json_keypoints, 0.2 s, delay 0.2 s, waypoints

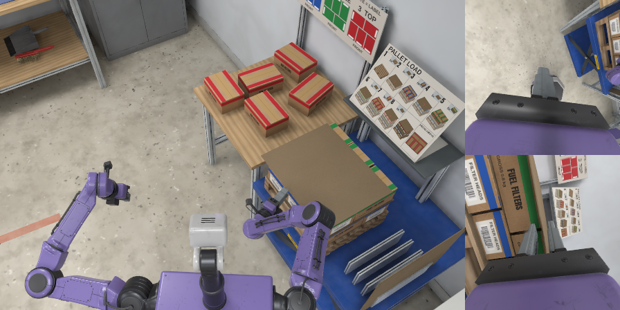R 598 -232 179, 81 -58 0, 0 0 100, 24. L 446 363 353, 34 -19 -92, -7 -98 18, 0. Base. Camera -349 -92 1705, 60 4 -80, 5 -100 -2
{"right": {"points": [500.4, -162.5, 178.5, 598.3, -232.1, 157.2, 598.2, -232.0, 200.8]}, "left": {"points": [406.1, 386.0, 464.0, 445.7, 353.0, 355.2, 447.0, 372.6, 351.5]}, "base": [0.0, 0.0, 0.000]}

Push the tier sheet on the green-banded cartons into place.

{"right": {"points": [499.0, -159.9, 178.7, 596.8, -229.4, 157.1, 596.8, -229.4, 200.8]}, "left": {"points": [405.3, 385.2, 464.7, 445.3, 352.5, 355.9, 446.5, 372.6, 352.3]}}
